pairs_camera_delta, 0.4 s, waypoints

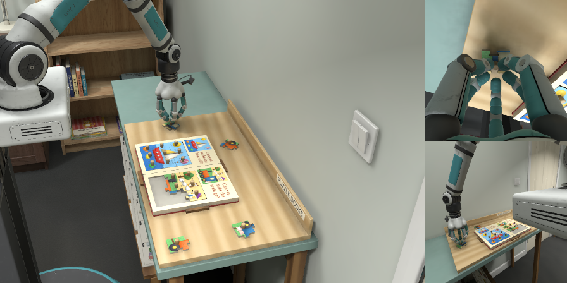R -155 -94 1764, -1 85 53, -25 51 -83, 21, tips 0 -19 147, 17 -6 146, 11 15 146, -11 15 146, -17 -6 146. Base. Camera 911, 1 -85 -53

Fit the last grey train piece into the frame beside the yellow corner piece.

position x=+0 y=+16 z=+11 rotation rx=+0.1 ry=+0.0 rz=-0.1 grip=-10 thumb thumb_x=+0 thumb_y=+6 thumb_z=-1 index index_x=-4 index_y=+2 index_z=+0 middle middle_x=-3 middle_y=-4 middle_z=+0 ring ring_x=+3 ring_y=-3 ring_z=+0 little little_x=+4 little_y=+1 little_z=+0 | base forward=+0 left=+0 turn_left=+0.0
